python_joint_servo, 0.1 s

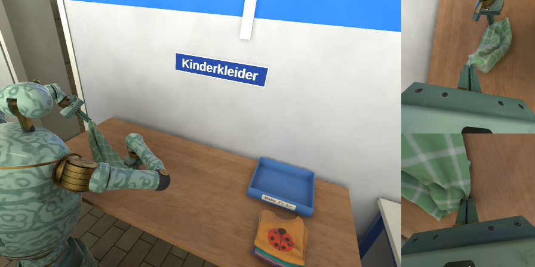R joints 70 38 -66 110 113 -125 35, 464 -163 813, -4 2 -100, 96 -27 -4, 2. L joints 121 61 -87 130 116 -72 -9, 466 136 1062, 39 -50 -77, -87 7 -49, 2. Torso joints 234. Base. Camera -298 -842 1665, 80 33 -51, 41 -91 6
right.servo_j([1.221, 0.662, -1.155, 1.921, 1.978, -2.185, 0.611])
right.gripper.move(0.002)
left.servo_j([2.113, 1.057, -1.518, 2.268, 2.024, -1.262, -0.151])
left.gripper.move(0.002)
torso.move(0.234)
base.move(0.000, 0.000, 0.000)

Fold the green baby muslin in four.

right.servo_j([1.215, 0.661, -1.154, 1.918, 1.972, -2.182, 0.606])
left.servo_j([2.114, 1.056, -1.518, 2.266, 2.025, -1.262, -0.152])
left.gripper.move(0.000)
